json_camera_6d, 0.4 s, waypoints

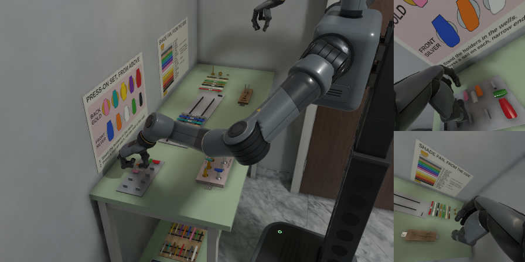R 296 -479 1553, 1 84 54, -75 -35 56, 22, tips 17 28 124, 25 66 125, 6 66 124, -13 40 66. L -222 130 1193, 1 84 54, 99 5 -10, 18, tips 17 -23 107, 26 -70 109, 6 -44 75, -13 -40 67. Base. Camera 790, 0 -84 -54
{"right": {"position": [0.296, -0.479, 1.553], "rotation": [-0.661, 0.410, -0.628, -0.750, -0.351, 0.561], "gripper": 0.022, "thumb": [0.017, 0.028, 0.124], "index": [0.025, 0.066, 0.125], "middle": [0.006, 0.066, 0.124], "ring": [-0.013, 0.040, 0.066]}, "left": {"position": [-0.222, 0.130, 1.193], "rotation": [0.108, -0.535, 0.838, 0.994, 0.051, -0.096], "gripper": 0.018, "thumb": [0.017, -0.023, 0.107], "index": [0.026, -0.070, 0.109], "middle": [0.006, -0.044, 0.075], "ring": [-0.013, -0.040, 0.067]}, "base": [0.000, 0.000, 0.000]}

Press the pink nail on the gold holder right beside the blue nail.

{"right": {"position": [0.296, -0.479, 1.553], "rotation": [-0.661, 0.410, -0.628, -0.750, -0.351, 0.560], "gripper": 0.022, "thumb": [0.017, 0.027, 0.124], "index": [0.025, 0.066, 0.125], "middle": [0.006, 0.066, 0.124], "ring": [-0.013, 0.040, 0.066]}, "left": {"position": [-0.222, 0.137, 1.199], "rotation": [0.107, -0.535, 0.838, 0.994, 0.051, -0.094], "gripper": 0.016, "thumb": [0.018, -0.025, 0.107], "index": [0.026, -0.068, 0.108], "middle": [0.006, -0.044, 0.074], "ring": [-0.013, -0.040, 0.067]}, "base": [0.000, 0.000, 0.000]}
